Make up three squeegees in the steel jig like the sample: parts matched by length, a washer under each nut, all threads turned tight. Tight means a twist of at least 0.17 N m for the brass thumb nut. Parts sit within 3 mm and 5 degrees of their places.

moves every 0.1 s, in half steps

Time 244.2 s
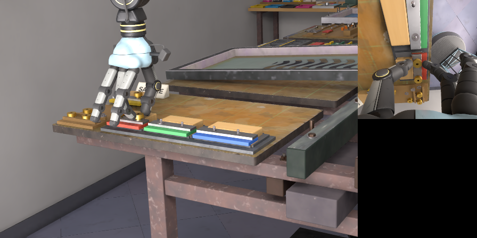C517 R470591594499600498444498417023t500476676i530608669m500522678r470611668e404429609

R500498500500394500500
R500500500500394500500i500501499r500501499
R500500500500396500500i500509494r500507495
R498500499500396500500i500512491m500499500r500510492
R498500499500394500500i500512491r500510492
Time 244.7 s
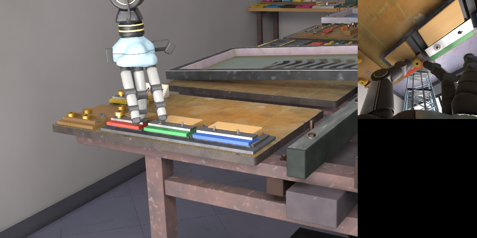C517 R470591594501600498538497408028t500473676i530617663m500524678r470618663e408423596

R500500500500394500500t500501500i500508493e516488457
R500498500500396500500i500505496
R500498500500396500500i500503497r500505496
R501498498502396501500r500505496
R501500498502396501500i500501499r500503497
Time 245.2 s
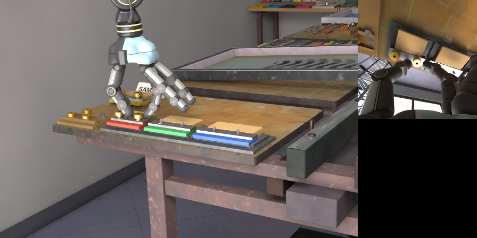C517 R470591594502600499598498481026t500474676i530624657m500524678r470624658e413421584

R500500500502394501500
R500500500500394500500r500502498
R499500497500396500500r500504496
R498500499500402500500
R500500500502420501500
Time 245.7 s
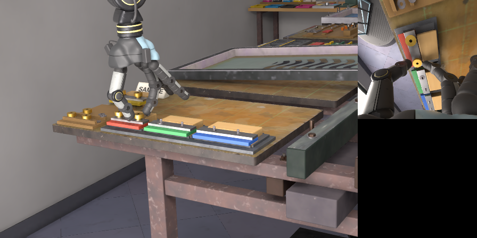C517 R470591594502600502573497569026t500474676i530624657m500524678r470622659e418420572

R500500500502444501500
R501500498500472500500
R500500500500492500500
R499500502
hold
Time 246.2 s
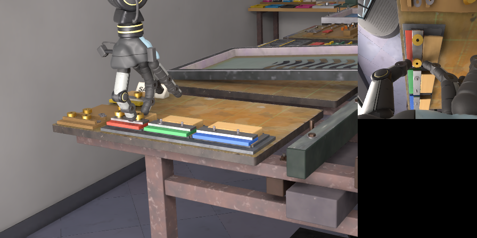C517 R470591594502600502558497581026t500474676i530624657m500524678r470622659e420420569

hold
hold
R500500500500506500500t500503500m500497500r500503497
R500500500500514500500t500506500m500494500
R498500499500524500500
R500500500500534500500t500501499m500498499r500503497
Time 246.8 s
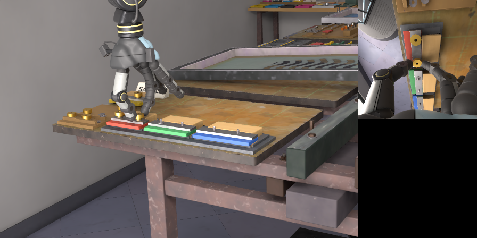C517 R470591594502600502566497575021t500477677i530624657m500521679r470621660e420420570

R500500500500548500500t500508497i500498502m500487495r500501499
R500500500500558500500t500516493i500495504m500475489r500498501
R500500500500564500500t500522491i500493506m500468485r500495504
R498500499500564500500i500492506m500471486r500493505
R498504499500564500500t500516494i500492506m500480492r500495503
